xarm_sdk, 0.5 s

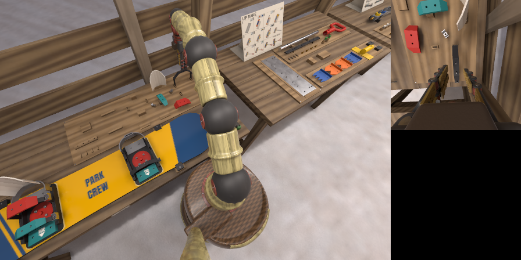R 787 -293 163, 0 0 -100, 100 -9 1, 42. Base. Camera 34 149 865, 38 -28 -88, -59 -81 0
arm.set_servo_cartesian([786.5, -293.5, 163.3, 179.7, 0.3, 84.6])
arm.set_gripper_position(273)
base.move(0.0, 0.0, 0.0)

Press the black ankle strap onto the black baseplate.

arm.set_servo_cartesian([788.3, -292.9, 135.2, 179.7, 0.2, 85.1])
